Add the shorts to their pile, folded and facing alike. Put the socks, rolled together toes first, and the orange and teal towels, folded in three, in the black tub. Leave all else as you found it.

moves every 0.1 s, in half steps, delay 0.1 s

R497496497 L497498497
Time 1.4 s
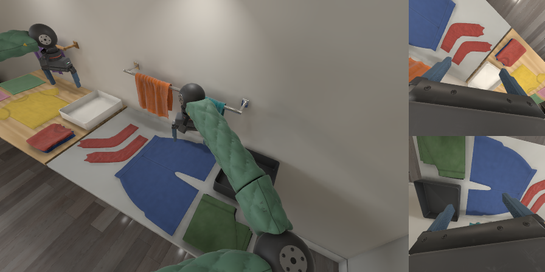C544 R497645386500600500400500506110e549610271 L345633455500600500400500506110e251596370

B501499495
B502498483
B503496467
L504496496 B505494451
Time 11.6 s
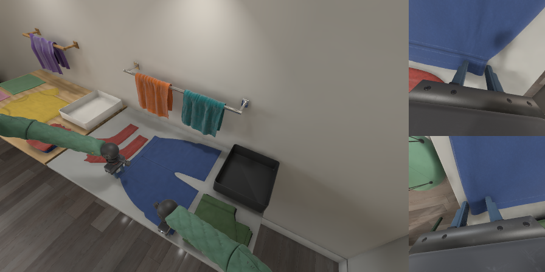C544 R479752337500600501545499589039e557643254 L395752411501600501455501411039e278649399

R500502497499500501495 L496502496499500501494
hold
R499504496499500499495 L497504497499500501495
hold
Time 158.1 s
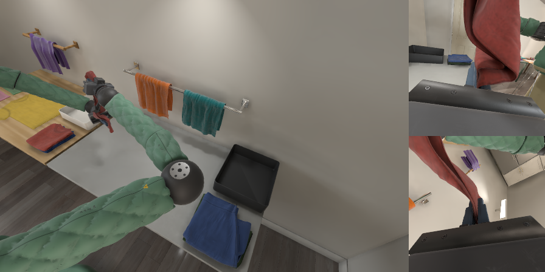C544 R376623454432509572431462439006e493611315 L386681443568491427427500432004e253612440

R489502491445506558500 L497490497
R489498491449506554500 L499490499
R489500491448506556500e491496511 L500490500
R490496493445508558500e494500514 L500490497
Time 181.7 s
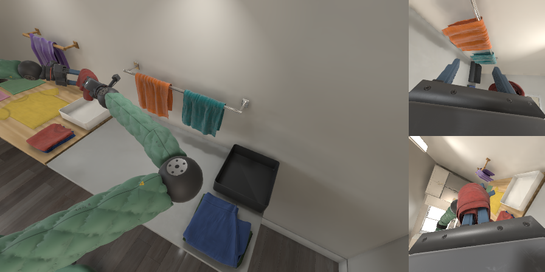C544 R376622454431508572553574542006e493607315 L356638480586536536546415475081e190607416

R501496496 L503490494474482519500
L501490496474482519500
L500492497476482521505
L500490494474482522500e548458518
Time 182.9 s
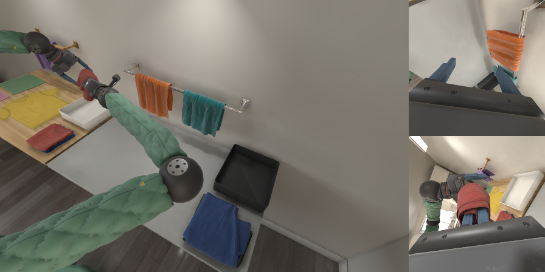C544 R376622453431508572553574542006e493607315 L356634477545585527575448540097e210585422

L500488489477484522503e566464514
L499490487475486524500e569474517
L499492487474486525500
L500492489474486525500
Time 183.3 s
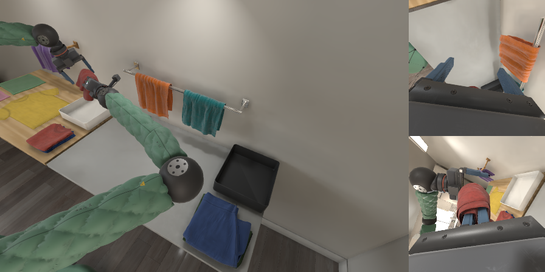C544 R376622453431508572553574542006e493606315 L356633476527595515577469555100e219578423

L500490489475488524504
L499490487478488521500
L497492489481490518500
L499492490486492514500
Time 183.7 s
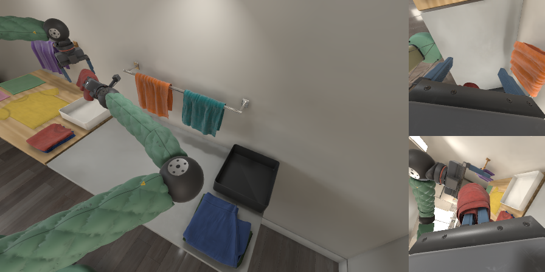C544 R376622454431508572553574542006e493606315 L356632474511599500575491566104e230574425

L499494493490494510500
L500496494494498506500
hold
hold
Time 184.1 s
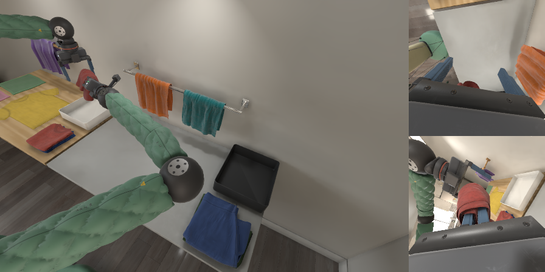C544 R376622453431508572553574542006e493606315 L356631473505600493573501568104e235573426

hold
hold
hold
L500498497
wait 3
L504496493
L509496486
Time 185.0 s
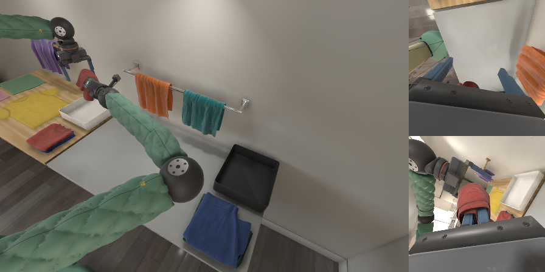C544 R376622453431508572553574542006e493606315 L356631473505600494573501568104e235573426

L517496478
L523494472
L530494468e537494506
L535494464
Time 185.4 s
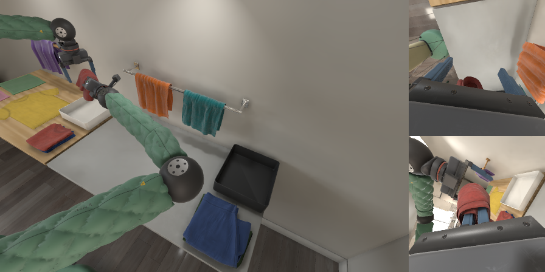C544 R376622453431508572553574542006e493606315 L359631469505600494573500568104e237572426

L536494460500498500500
L535494461
L533492462
L533494462
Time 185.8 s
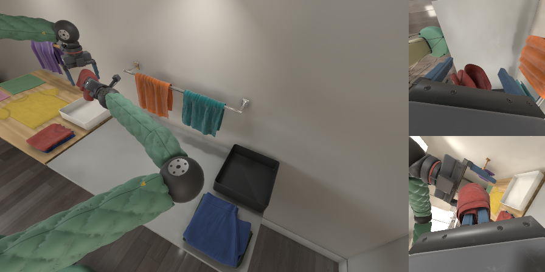C544 R377622453431508572553574542006e493606315 L367631462505600494572501569104e241569426

L529494467
L526494472
L522494476
L513496482
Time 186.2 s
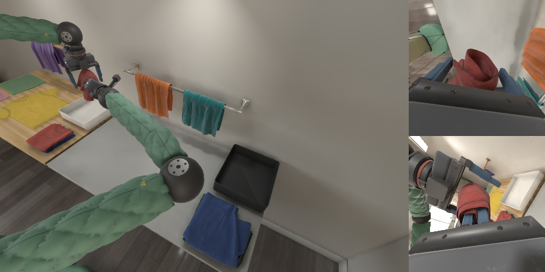C544 R377622453431508572553574542006e493606315 L373630456505600494572500569104e246568426

hold
hold
hold
hold
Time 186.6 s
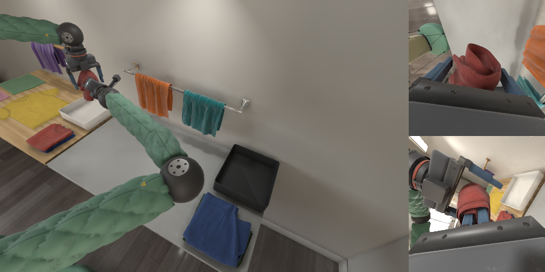C544 R377622453431508572553574542006e493606315 L374630455505600494573500569104e247567426

hold
hold
L499496499501500499500
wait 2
L499498496
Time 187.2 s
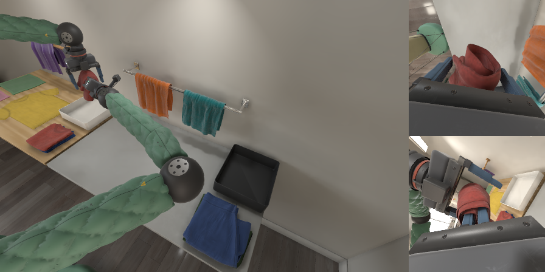C544 R377622453431508572553574542006e493606315 L374630455506600494573500569104e247567426

L499498496500500500497
hold
hold
L500496497500500500497
hold
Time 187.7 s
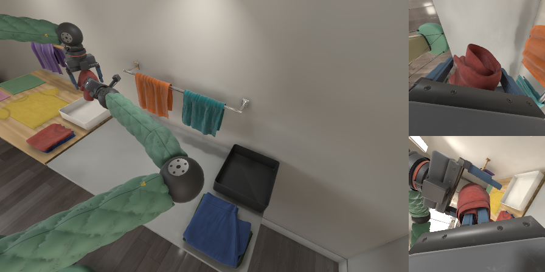C544 R377622453431508572553574542006e493606315 L374630455506600494573500569101e247568426

L499496499500500500497
L497498497
L497498497500500500497
hold
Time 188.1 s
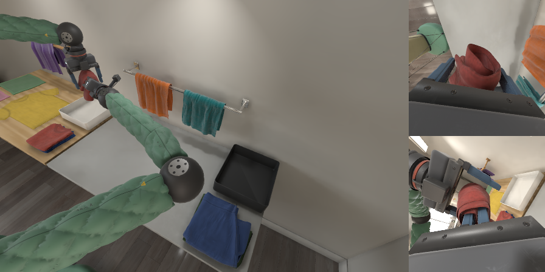C544 R377622453431508572553574542006e493606315 L374630455506600494573500569096e247568426

L500496497500500500497
hold
L500496497500500500497
hold
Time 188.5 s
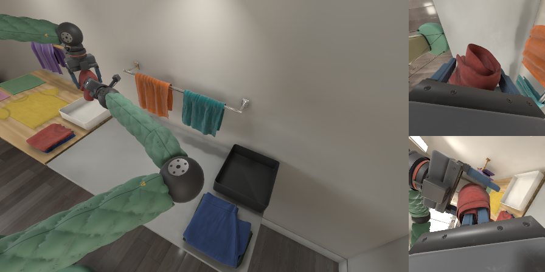C544 R377622453431508572553574542006e493606315 L374630455506600494573500569090e247568426

L499498499500500500497
hold
L499498496500500500497
L499496496
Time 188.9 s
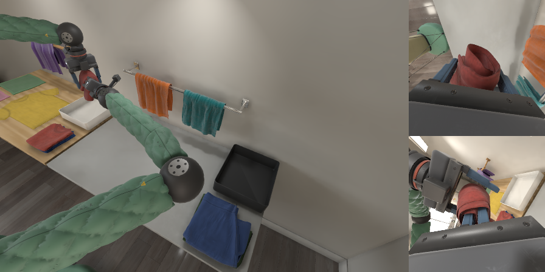C544 R377622453431508572553574542006e493606315 L374630455506600494573500569084e247568426

L499496496500500500497
L499496499
L499496499500500500497
hold
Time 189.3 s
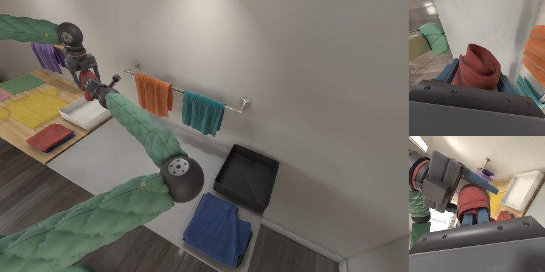C544 R377622453431508572553574542006e493606315 L374630455506600493573500569078e247568426

L500498497500500500497
hold
L499498496500500500497
hold
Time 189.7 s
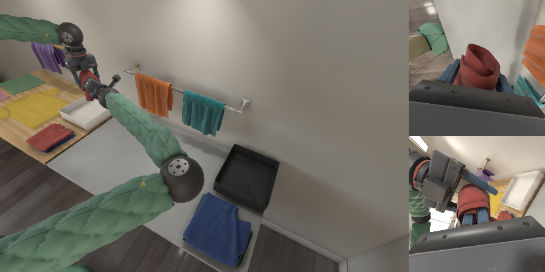C544 R377622453431508572553574542006e493606315 L374630455506600493573500569072e247568427

L499496499501500499497
L499496499
L500496497500500500497
hold
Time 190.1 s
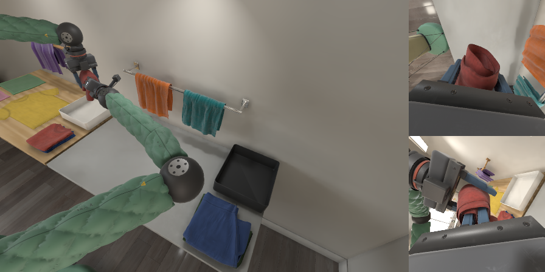C544 R377622453431508572553574542006e493606315 L374630455506600494573500569066e247568426

L500498497500500500497
hold
L497496497500500500497
hold
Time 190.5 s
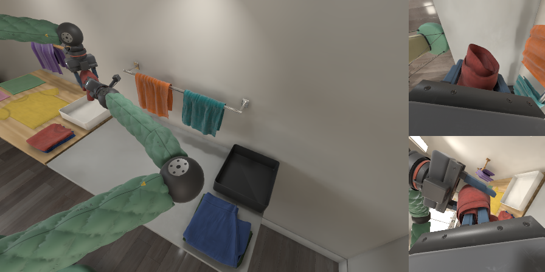C544 R377622453431508572553574542006e493606315 L374630455506600494573500569060e247568427

L497496497500500500497
hold
hold
L500498497500500500497
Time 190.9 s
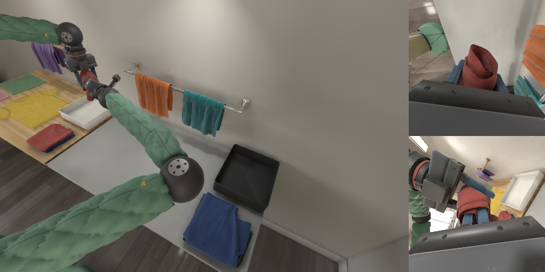C544 R377622453431508572553574542006e493606315 L374630455506600493573500569054e247568426

hold
L500496497500500500497
hold
L500496497500500500497
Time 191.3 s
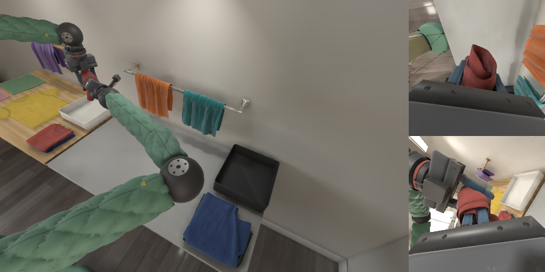C544 R377622453431508572553574542006e493606315 L374630455506600493573500569048e247568427

hold
L497498497501500499497
hold
L497496497500500500497
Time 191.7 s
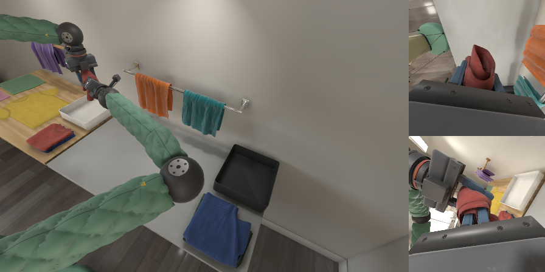C544 R377622453431508572553574542006e493606315 L374630455506600493573500569043e247568427

hold
L500496497500500500497
hold
L499498496500500500497
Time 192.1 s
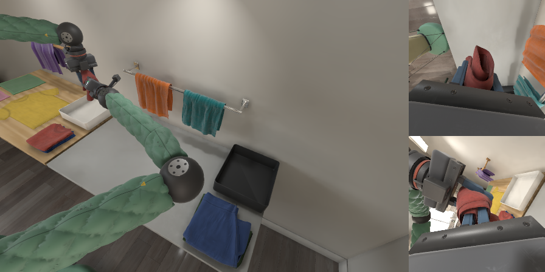C544 R377622453431508572553574542006e493606315 L374630455506600493573500569040e247568427

hold
L499496496500500500497
hold
hold
